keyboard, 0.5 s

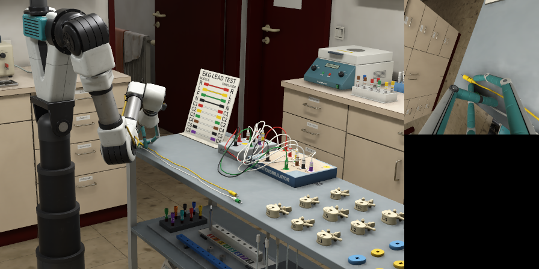R -232 750 2411, -23 79 57, 30 62 -73, 39, tips 0 53 154, 11 5 199, -11 5 199. Base. Camera 763, 0 28 96, 100 -2 0

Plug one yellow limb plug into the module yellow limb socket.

> x12 index -18 -7 -6 middle 16 -7 -6
